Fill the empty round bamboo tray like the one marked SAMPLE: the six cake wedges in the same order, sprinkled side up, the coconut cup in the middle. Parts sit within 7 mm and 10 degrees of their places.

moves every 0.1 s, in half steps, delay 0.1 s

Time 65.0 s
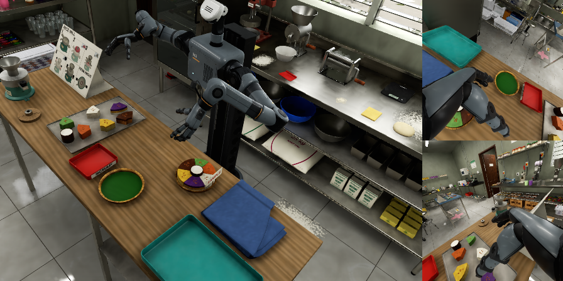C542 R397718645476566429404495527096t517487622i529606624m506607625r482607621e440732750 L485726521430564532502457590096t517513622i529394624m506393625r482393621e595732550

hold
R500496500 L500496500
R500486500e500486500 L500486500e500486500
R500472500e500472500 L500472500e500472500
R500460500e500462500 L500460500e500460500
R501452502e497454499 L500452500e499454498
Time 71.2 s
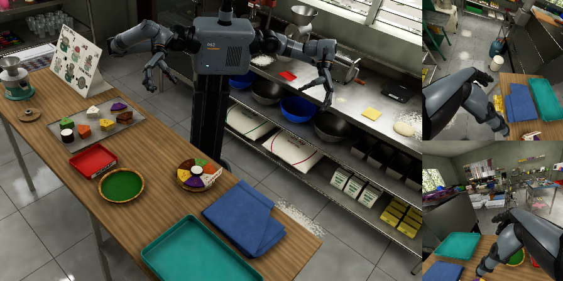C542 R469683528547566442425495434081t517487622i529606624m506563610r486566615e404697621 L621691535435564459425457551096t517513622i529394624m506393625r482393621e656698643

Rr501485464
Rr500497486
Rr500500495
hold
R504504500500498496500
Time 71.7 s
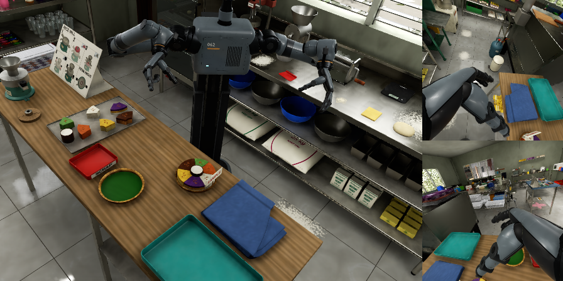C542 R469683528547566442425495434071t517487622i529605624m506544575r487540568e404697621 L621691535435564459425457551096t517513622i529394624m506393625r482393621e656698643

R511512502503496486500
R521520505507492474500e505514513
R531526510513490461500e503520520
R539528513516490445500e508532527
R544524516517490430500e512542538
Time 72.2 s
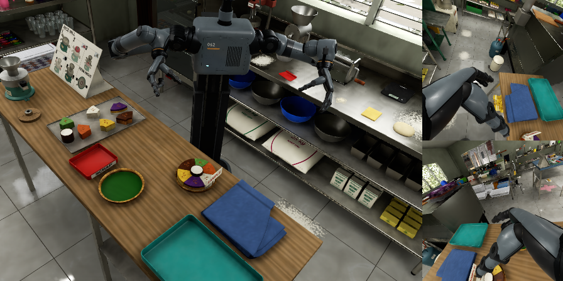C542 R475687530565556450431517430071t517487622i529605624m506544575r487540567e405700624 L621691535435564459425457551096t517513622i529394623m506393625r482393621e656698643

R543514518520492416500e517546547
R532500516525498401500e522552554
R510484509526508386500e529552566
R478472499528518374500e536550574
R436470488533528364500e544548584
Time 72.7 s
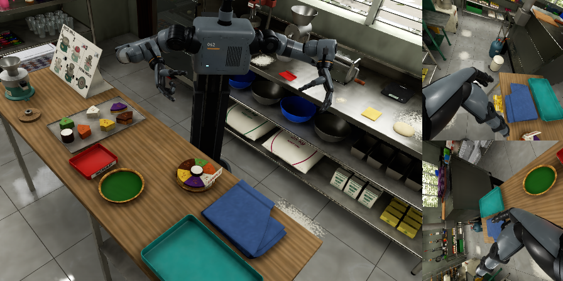C542 R483685534589491455477576440071t517487622i529605624m506544575r487540567e410712637 L621691535435564459425457551096t517513622i529394624m506393625r482393621e656698643

R385482479534540357500e552542589
R337514475535554353500e563538594
R296558484537564352500e571530593
R271612509537574352500e577520593
R266668547540584355500
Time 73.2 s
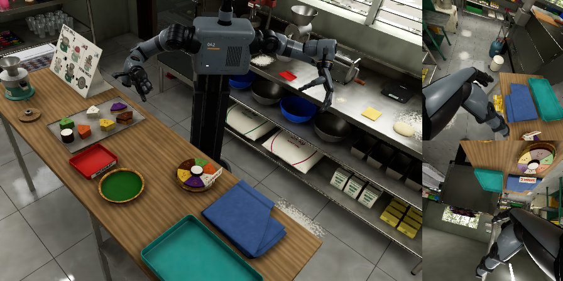C542 R439689528496442418563562453071t517487622i529605624m506544575r487540567e424722661 L621691535435564459425457551096t517513622i529394624m506393625r482393621e656698643

R287708592538590362500
R323712628532594373500
R370678638519592386500e579502552
R415624628507584404500e567508531
R449590611499576417500
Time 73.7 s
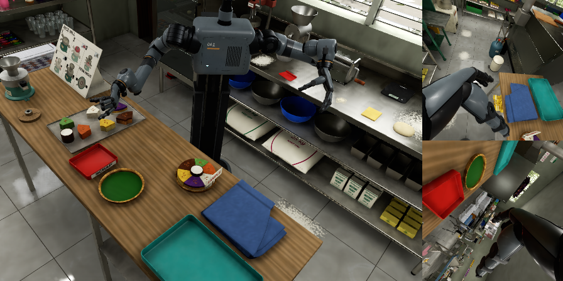C542 R388741557414527457544501410071t517487622i529605624m506544575r487540567e445723681 L621691536435564459425457551096t517513622i529394624m506393625r482393621e656698643

R472570598497568429500
R490560587496560437500
R501552577498554448500
R508544563499546458500e529506502
R512534549498534467500
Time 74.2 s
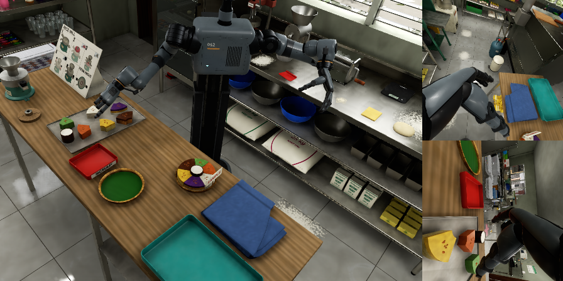C542 R384761583434575501484488402071t517487622i529605624m506544575r487540567e459725685 L621691535435564459425457551096t517513622i529394624m506393625r482393621e656698643

R511524534500524477500
R507514519501514487500
R502504506500506494500
R500500500499502498500
hold
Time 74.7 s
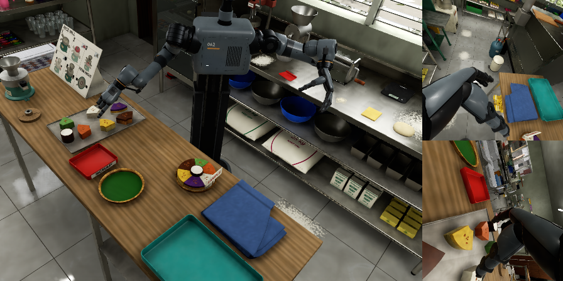C542 R387766590448585510468491406071t517487622i529605624m506544575r487540567e462726686 L621691535435564459425457551096t517513622i529394624m506393625r482393621e656697643

hold
R499524496t500502500i500496501
R497548491t500507502i499490502
R497552491t500512502
R497540493t500507501i499493500
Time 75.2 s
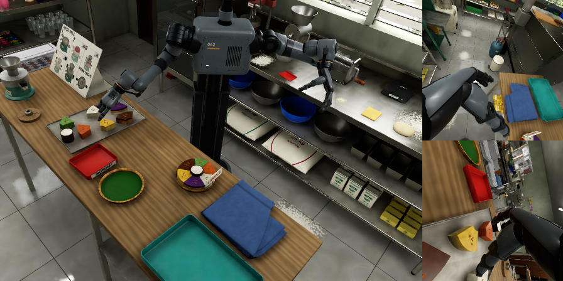C542 R386772589448585510467491406064t517491623i528598625m506544575r487540567e463728683 L621691535435564459425457551096t517513622i529394623m506393625r482393621e656697643

R499522496i500496500
hold
R502500499
Rt500501499
R500504500t500502500i500497500
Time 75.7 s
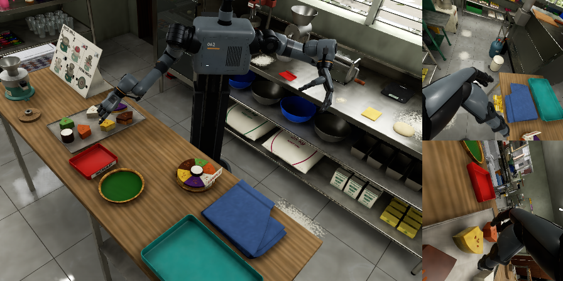C542 R386776588448585510468491406056t517496624i528593625m506544575r487540567e464731681 L621691535435564459425457551096t517513622i529394624m506393625r482393621e656697643

R500518500t500503500i500500499
R500532500t500505501i500496501m500500499r500500499
R500538500501500502500t499501500i500502500r500500499
R500538500t500502500i500496500r500499500
R500532500t500503500i500498500r500500501
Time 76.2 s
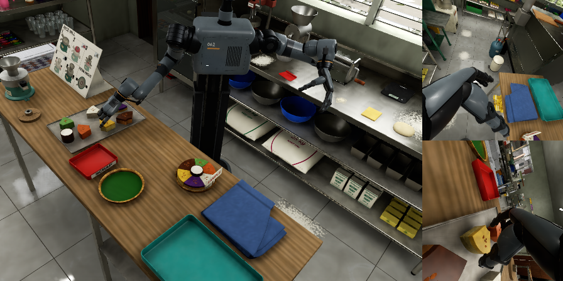C542 R386782588447584510468491406050t517501624i528591626m506544575r487540566e466733680 L621691535435564459425457551096t517513622i529394624m506393625r482393621e656697643

R500522500i500496500m500500501
Rt500504500i500496500
hold
Rt500503500i500496500
Rt500503500i500496500
Rt500503500i500496500
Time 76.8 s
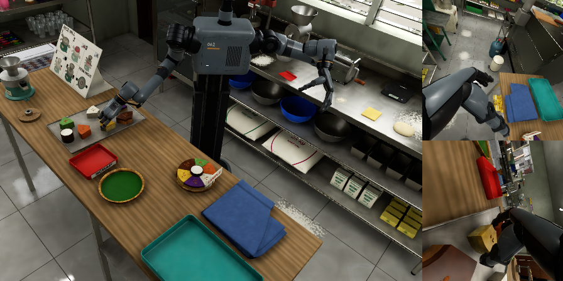C542 R386787588447584511468491406043t517505624i527585625m506544575r487540567e468734678 L621691535435564459425457551096t517513622i529394624m506393625r482393621e656697643

Ri500495500
Rt500502500i500495500
Rt500502500i500501500
hold
Ri500495500m500500499r500500499
Rt500507500i499489499m500500497r500500497
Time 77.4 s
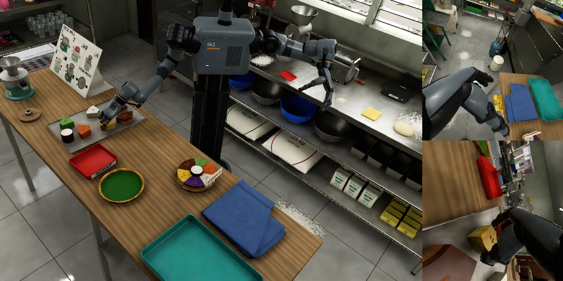C542 R386787588447584511468492406037t517509624i527582625m506544575r487540567e468734678 L621691535435564459425457551096t517513622i529394624m506393625r482393621e656697643

Rt500512499i499484497
Rt501514499m500500497r500500497
R500500500t501516499i499486498m500500497r500500497
R500498500m500500497r500500497
R500488500m500500497r500500497
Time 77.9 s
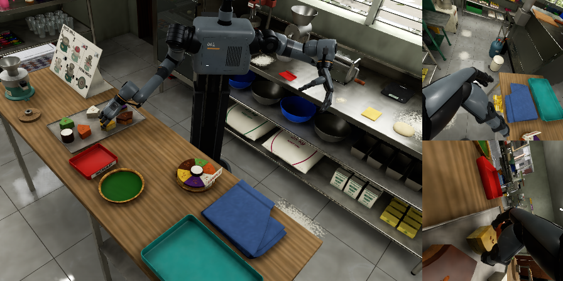C542 R386787588447584511468492406035t516509624i526577625m506544571r487540563e468734678 L621691535435564459425457551096t517513622i529394624m506393625r482393621e656697643

R500476500m500500497r500500497
R500458500
R500446496t503515499m500500497r500501497
R505446479500496500500
R510454458500492500500m500500497
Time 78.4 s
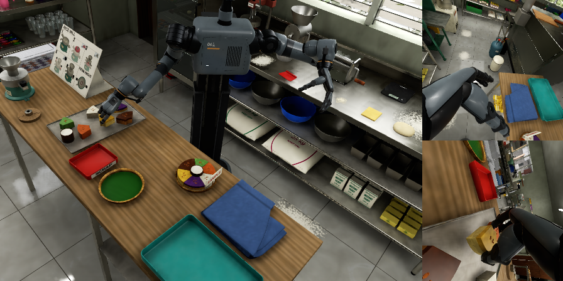C542 R386778587447584510468491406035t516510624i526577625m506544566r487541558e466732680 L621691535435564459425457551096t517513622i529394624m506393625r482393621e656697643

R515464432500488500500i499485497r500501499e442502481
R519472414500486500500e432510468
R523478406500486500500e441520451
R527484407500486500500e453526443
R529488406500486500500e457526437
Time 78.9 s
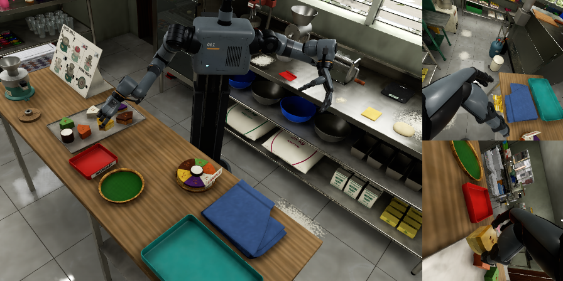C542 R391769566446584504479491403035t517510624i526577625m506544564r487542557e452734673 L621691535435564459425457551096t517513622i529394623m506393625r482393621e656698643

R532490409499486498500
R534492408497486499500
R537498410498486501500
R537500411500486500500
R542500412500486500500
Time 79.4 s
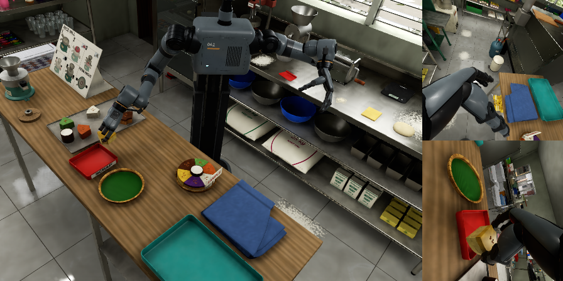C542 R400768543446584497491491401035t517510624i526577625m506544564r487542557e442741655 L621691535435564459425457551096t517513622i529394623m506393625r482393621e656698643

R545504415500486500500
R547508414500484500500
R548510418498484501500
R552514421497486499500
R548518433499488498500
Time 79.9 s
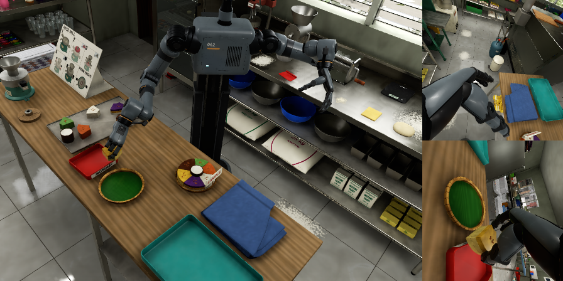C542 R413770517447584490506491401035t517510624i526577625m506544564r487542557e439745635 L621691535435564459425457551096t517513622i529394624m506393625r482393621e656698643

R541520444500490500500
R532518460498492501500
R521516475497494499500
R509510490499496498500
hold
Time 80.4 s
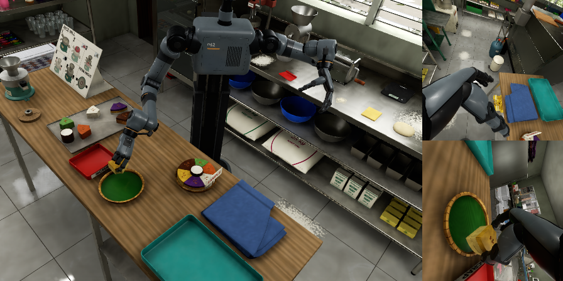C542 R422775505448584486513491401035t517510624i526577625m506544564r487542557e442746624 L621691535435564459425457551096t517513622i529394623m506393625r482393621e656698643

hold
hold
R507498497501502502500
R513498495503502501500
R509508497
